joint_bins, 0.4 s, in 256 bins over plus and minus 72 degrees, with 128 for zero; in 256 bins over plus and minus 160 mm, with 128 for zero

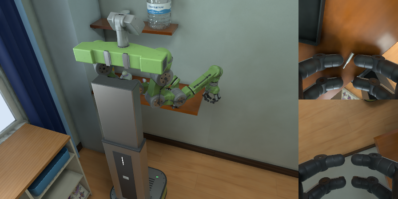R joints 45 -16 77 57 105 164 -10, 369 -486 1078, 0 0 -100, 34 94 0, 8, tips 18 -12 130, 18 12 130, -18 12 131, -18 -11 131. L joints -49 18 33 40 143 113 -126, 417 -194 917, -1 0 -100, -74 -67 0, 13, tips 18 14 130, 18 -14 130, -18 -14 130, -18 14 130. Torso joints 843. Base. Camera -962 -558 2093, 73 31 -61, 36 -93 -4

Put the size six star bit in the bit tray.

128 128 128 128 128 128 128 15 128 128 128 128 128 128 128 128 128 128 128 128 128 128 128 128 128 128 127 9 128 123 128 128 132 128 128 131 128 128 124 128 128 128 128 128
